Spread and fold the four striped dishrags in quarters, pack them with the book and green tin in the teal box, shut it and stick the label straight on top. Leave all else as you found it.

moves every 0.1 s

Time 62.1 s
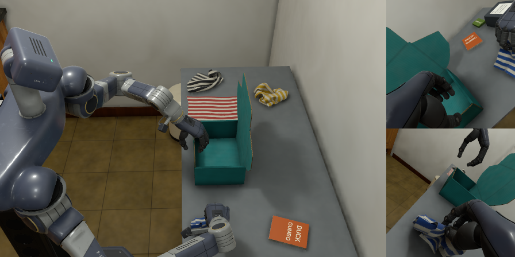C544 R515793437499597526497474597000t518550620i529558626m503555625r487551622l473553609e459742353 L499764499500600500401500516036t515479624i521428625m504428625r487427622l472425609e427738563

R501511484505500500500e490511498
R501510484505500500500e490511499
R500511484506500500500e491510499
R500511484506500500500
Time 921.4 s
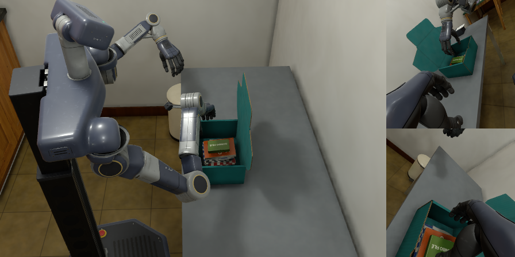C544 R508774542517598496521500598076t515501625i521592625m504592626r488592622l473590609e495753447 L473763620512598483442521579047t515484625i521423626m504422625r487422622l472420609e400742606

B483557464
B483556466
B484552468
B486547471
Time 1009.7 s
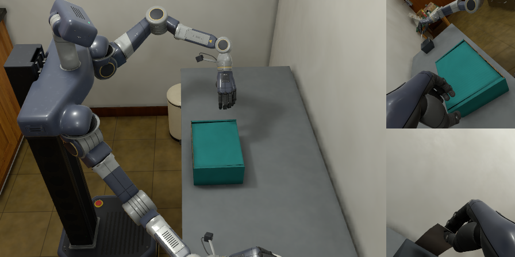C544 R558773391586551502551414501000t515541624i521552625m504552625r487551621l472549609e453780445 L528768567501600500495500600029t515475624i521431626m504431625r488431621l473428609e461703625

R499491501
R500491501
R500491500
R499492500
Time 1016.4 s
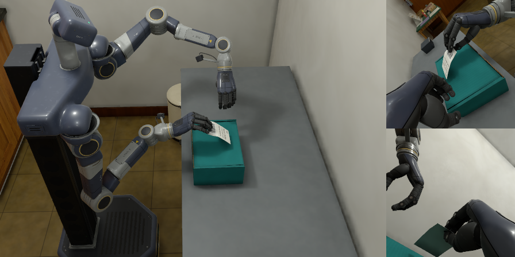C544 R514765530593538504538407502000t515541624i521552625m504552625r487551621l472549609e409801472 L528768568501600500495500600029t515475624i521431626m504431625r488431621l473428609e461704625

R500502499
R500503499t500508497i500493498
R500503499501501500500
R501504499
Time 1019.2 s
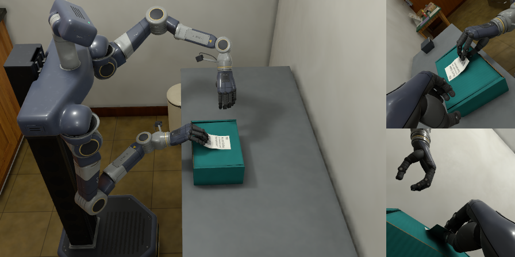C544 R510781529589545502545411501000t515540624i521551626m504552625r487551621l472549609e404800468 L528768568501600500495500600029t515475624i521431626m504431625r488431621l473428609e461704625

R499502500500500502500
R499501500
R499501499500500501500
hold
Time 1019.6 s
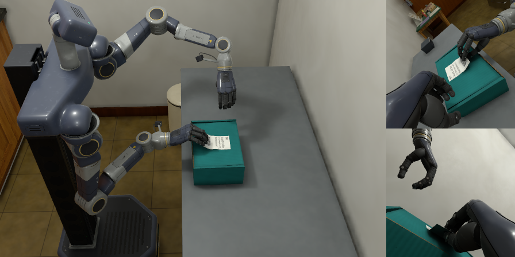C544 R510782529588547502547412501000t515541624i521551626m504552625r487551621l472549609e404800468 L528768567501600500495500600029t515475624i521431626m504431625r488431621l473428609e461704625

hold
hold
hold
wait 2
R499499498
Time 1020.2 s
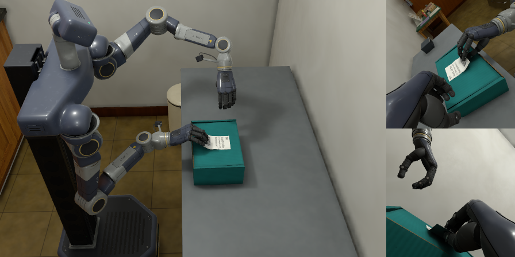C544 R510782529588547502547412501000t515541624i521551626m504552625r487551621l472549609e404800468 L528768568501600500495500600029t515475624i521431626m504431625r488431621l473428609e461704625

hold
hold
L499500496
L499500491
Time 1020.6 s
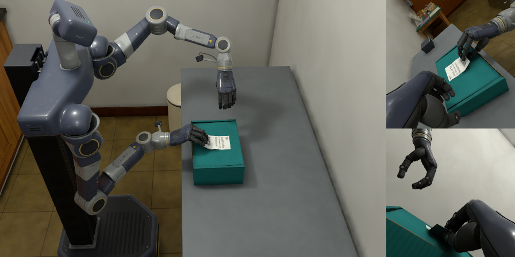C544 R510781529588547502547412501000t515541624i521551626m504552625r487551621l472549609e404800468 L528768567501600500495500600029t515475624i521431626m504431625r488431621l473428609e462704625

L498501485
L498501482
Rt501508498i499492497 L498502479
L498503476
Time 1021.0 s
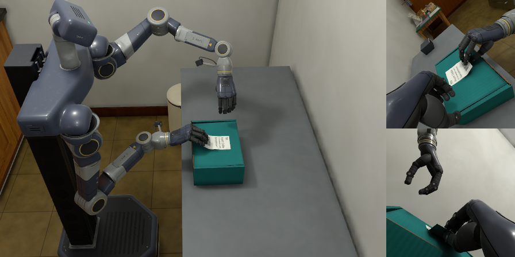C544 R510781529588547502547412501000t515540624i521551626m504552625r487551621l472549609e404800468 L528769560501600500495500600029t515475624i521431626m504431625r488431621l473428609e464703622

L497504475500500501500
R499500500500499500500 L497504475
L497504476
L497505477
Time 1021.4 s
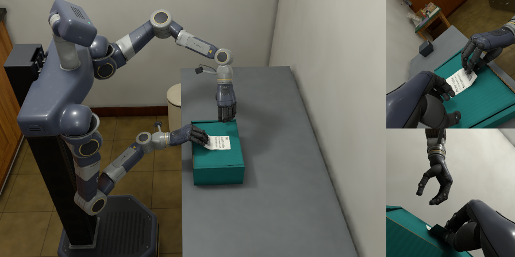C544 R510782529588547503547412501000t515540624i521551626m504552625r487551621l472549609e403800468 L527771549499600500495500600029t515475624i521431626m504431625r488431621l473428609e467704618

L496505476
L496506475
L496507474
L496507474
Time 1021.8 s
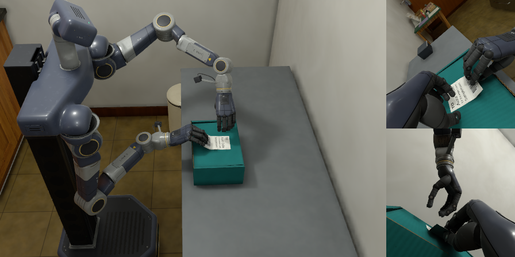C544 R510782529588547503547412501000t515540624i521551626m504552625r487551621l472549609e403800468 L526774538499600500495500600029t515475624i521431626m504431625r488431621l473428609e470705612

L496509477
L496511482
L497512487
L497513492
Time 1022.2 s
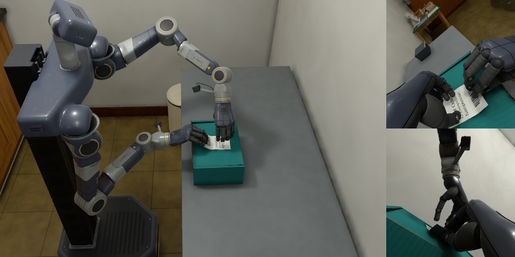C544 R510782529588547503547412501000t515540624i521551626m504552625r487551621l472549609e404800468 L524779530499600500495500600029t515475624i521431626m504431625r488431621l473428609e473707608

L498511496
L498509498
hold
hold
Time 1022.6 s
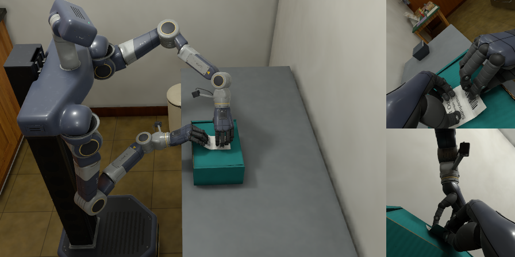C544 R510782529588547503547412501000t515540624i521551626m504552625r487551621l472549609e403800468 L524783529500600500495500600029t515475624i521431626m504431625r488431621l473428609e474709607

L499500500
hold
hold
L499499500
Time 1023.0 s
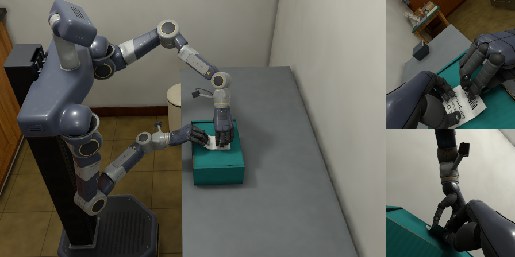C544 R510782529588547503547412501000t515540624i521551626m504552625r487551621l472549609e403800468 L524783529500600500495500600029t515475624i521431626m504431625r488431621l473428609e474709607

hold
hold
L499499500
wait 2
L499501500
L499503500
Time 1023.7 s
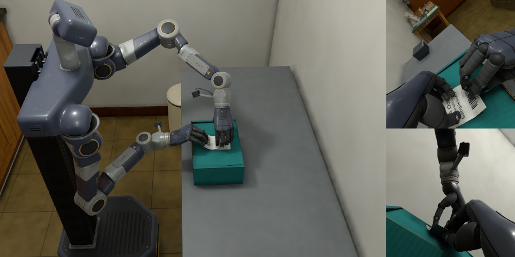C544 R510782529588547503547412501000t515540624i521551626m504552625r487551621l472549609e403800468 L524783529500600500495500600029t515475624i521431626m504431625r488431621l473428609e474709607

L499505500
Rt501509497 L499505500
L499504500
Rt501511496m500498499
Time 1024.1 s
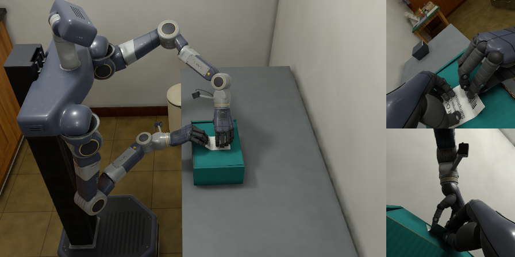C544 R511782529588547503547412501000t515539624i521550625m504551625r487552621l472549609e404800468 L524784529500600500495500600029t515475624i521431626m504431625r488431621l473428609e474710607

hold
hold
Li501500500
Lt499500500
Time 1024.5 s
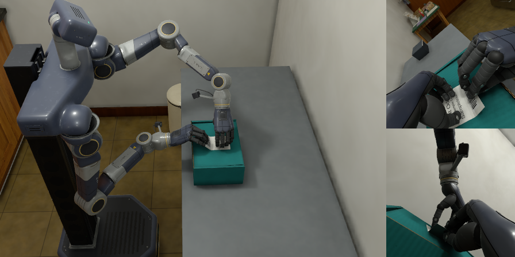C544 R511782529588547503547412501000t515540624i521550625m504552625r487552621l472549609e404800468 L524784529500600500495500600029t516475624i521431626m504431625r488431621l473428609e474710607

hold
Lm500499500
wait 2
R498497500t500505499i499497499m500499500
R499495500500499499500t500501500i500499500m500499500r500499500 Li499500499
R499495500t500499500i500502500m500502500r500502500l500502500
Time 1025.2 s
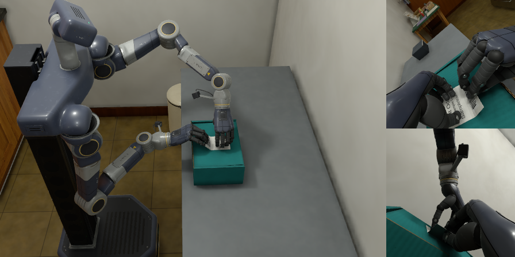C544 R511781529588547503547412502000t515538625i521551626m504551625r487551621l472549609e404800468 L524784529500600500495500600029t516475624i521431625m504431625r488431621l473428609e474710607

R498496500500500501500t500501499i501500500m500501500r500501500l500501500 Li499500500
R497497500500500502500t500501499i500502500m500502500r500502500l500502500 Lt498500501m500500501
R496498500500500502500t500501499i500503500m500503500r500503500l500502500 Lt499497500m500501500
R494498499500500502500t501495499i500512500m500509500r500509500l499512500 Lt500492499i500502500m500502500
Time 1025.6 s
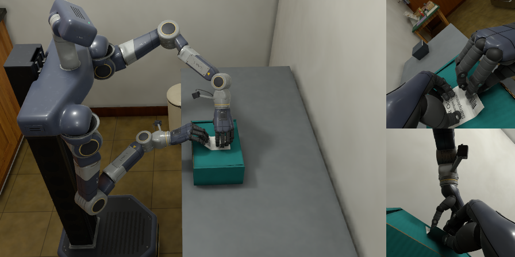C544 R510780529587549503549413502004t514533625i521552626m504554625r487554621l472551609e404800468 L524784529500600500495500600029t516475625i520431625m504431625r488431621l473428609e474709607

R492498499i500510500l500510500 Li500503499
R490498499t501497498r500506501l501509500 Lt499496499
R489498500l501505500 Lt499501500i500501500
R489498500 Lt499503500i501499500m500498500
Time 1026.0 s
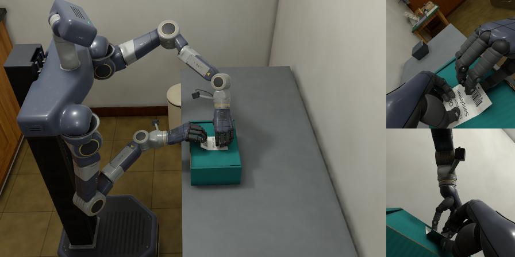C544 R507780529587549503549413502020t515526624i521562625m504561625r487562622l472563609e402800467 L524784529500600500495500600020t517469623i520434624m504434624r488431621l473428609e474710607

R490498500500500501500t500503499 Lt499504501i501499501m500498501
R491498500500500502500t500504499 L499503501i500499501
R491498500500500503500t499505499 Lt498504501m500498501
R491497500500500504500t499506499 Li500498500
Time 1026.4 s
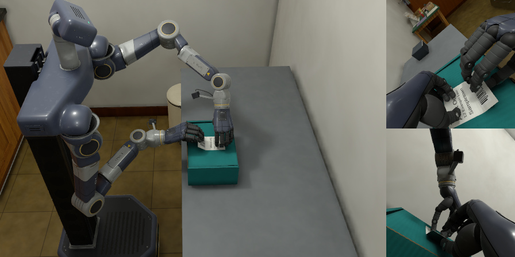C544 R504780529586552503552414502020t515527624i521562626m504562625r487562622l472565609e401800466 L524784528499600499495501600022t517471624i521434625m504433625r488431621l473428609e474710607

R492496500500500504500t500506499
R494496500t500506499
R495497500500500502500t500506499
L500503501t497503500
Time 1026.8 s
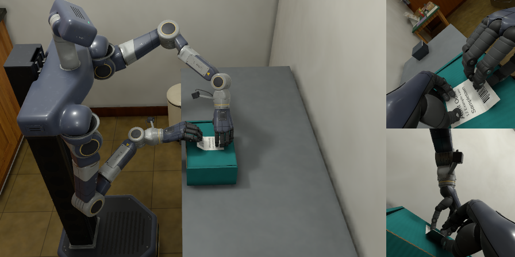C544 R503779529583555503555417501018t515529624i521562626m504562625r487562622l472565609e402800466 L524784528499600500495500600024t518471624i521432625m504433624r488431621l473428609e474710607

R496497500t500504499
Rt500501500
Rt500499501
R500501500 L500503501501500500500
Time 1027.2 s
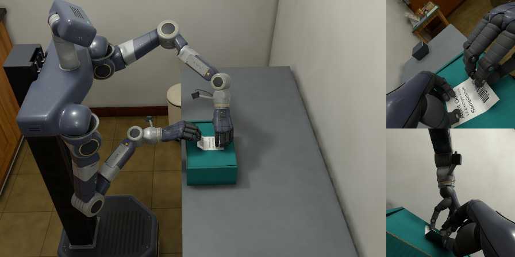C544 R502778529583556503555417502014t515533624i521562626m504562625r487562622l472565609e402800466 L524784529500600500495500600025t517472624i521432625m504433624r488431621l473428609e474710607

hold
R500501500
Lt499500500i500501500
hold
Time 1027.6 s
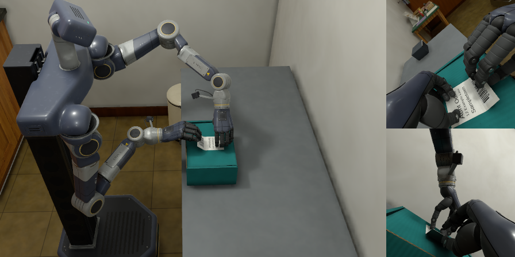C544 R502779529583556503556417502015t515532624i521562626m504562625r487562622l472565609e402800466 L524784529500600500495500600026t516473624i521432625m504433624r488431621l473428609e474710607

R500500500
hold
hold
L500504501
L500506501
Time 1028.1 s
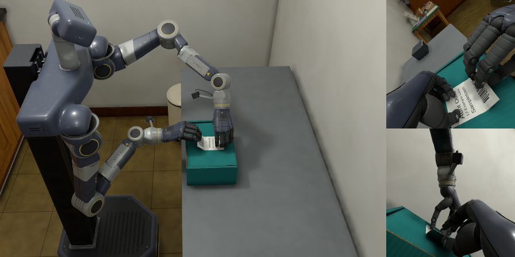C544 R502779529583556503556417502015t515532624i521562626m504562625r487562622l472565609e402800466 L524784528500600500495500600026t516473624i521432625m504433624r488431621l473428609e474710607

hold
L500507501
hold
L500508501t499499500
hold
Lt499498500m500499501
hold
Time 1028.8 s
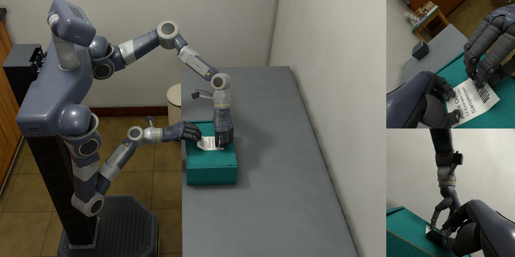C544 R502779529583556503556417502015t515532624i521562626m504562625r487562622l472565609e402800466 L524784528500600500495500600026t516473624i521432625m505433624r488431621l473428609e474710607

hold
Rt500499500m500501500r500501500
R499499500500500501500i500501500l500501500 Lt499499500
R498498500499500502500m500501500r500501500 L500507501t499500500
R498498500499500502500t500499500i500501500m500502500r500501500l500502500
